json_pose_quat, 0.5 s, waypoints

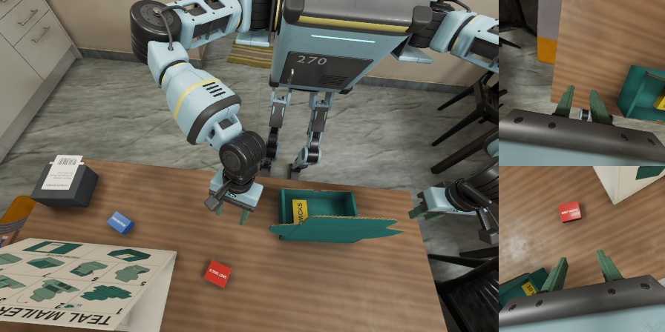R 615 -247 927, 32 -9 -94, -28 -96 0, 55. L 560 251 930, 1 1 -100, 1 -100 -1, 30. Base. Camera 782 -209 1497, -48 -1 -87, -10 99 4
{"right": {"position": [0.615, -0.247, 0.927], "rotation": [0.024, 0.976, -0.138, 0.169], "gripper": 0.055}, "left": {"position": [0.560, 0.251, 0.930], "rotation": [0.006, -1.000, -0.007, -0.004], "gripper": 0.030}, "base": [0.000, 0.000, 0.000]}

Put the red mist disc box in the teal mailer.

{"right": {"position": [0.647, -0.295, 0.921], "rotation": [0.036, 0.969, -0.178, 0.168]}}
